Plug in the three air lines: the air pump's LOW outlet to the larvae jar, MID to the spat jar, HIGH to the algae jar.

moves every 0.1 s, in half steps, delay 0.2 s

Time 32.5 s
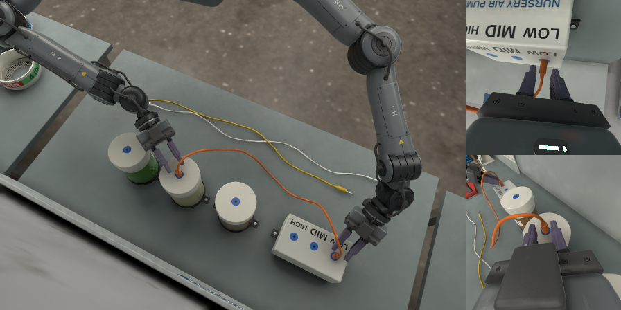C567 R460698328549542424416500445030e357639404 L573719270447561441574499433030e587643380

R462490578521490524500 L520436534506524472500
R459498578523490526500 L517436537507524470500
R456504578524490527500 L517436540507522470500
R453510578523490528500e490444504 L517436545507524470500
R453516578523490528500e496446504 L514440551507524470500
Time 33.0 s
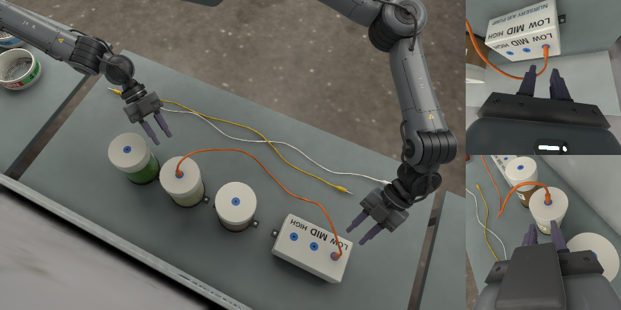C567 R450694349545563436421494439030e347624409 L579701280453575453559487421030e594628385

R450520578524490527500e500454503 L510450558506524469500e518472527
R449524576523490526500e501460501 L508464565506524469500e521488535
R447530578524490527500 L505486576507524470500
R449526573523490528500 L503502576506524472500
R449530571521490527500 L501526572506522472500
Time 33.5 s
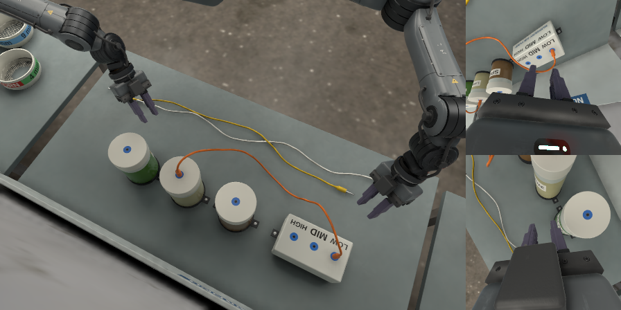C567 R437699370532583455430488429030e345612411 L583687295469589466535477409030e599620392

R447534572524490527500 L497544568507522470500
R447536572524490527500e520484483 L496556561507524470500
R450536569521490527500 L497560551506524472500
R450538566521490527500 L500564545506522472500
R450540566523490526500 L498568541507522470500
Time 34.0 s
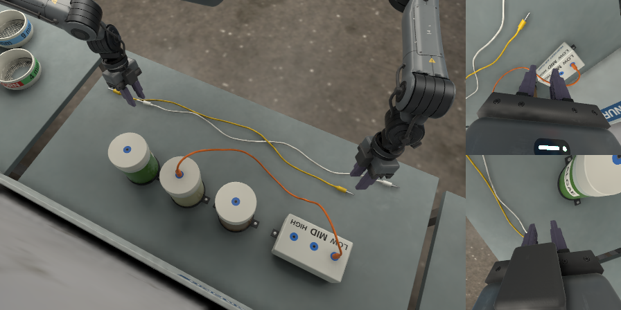C567 R423707390512596476440488421030e348606410 L582695314489596476507477403030e604617402

R450540566523490526500 L497570534506522469500
R450544564521490527500e540522466 L497572528504522470500
R453548561521490527500e545530463 L499574524506522472500
R456550558523490526500e547542465 L500574520506524472500
R460554551523490526500e551548463 L499574513504524470500
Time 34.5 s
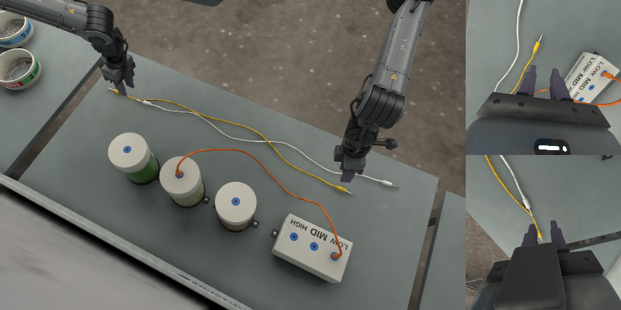C567 R407719410486599498453492412030e357612401 L582716325514597482478485404030e602621398

R467556541520492526500e557554466 L499568507504522470500
R480546525517492523500 L500550500506518475500
R490530510514494517500 L503530497503514480500
R497514503508496509500 L501514499501508490500
R499504501503498503500 L500504500501502496500
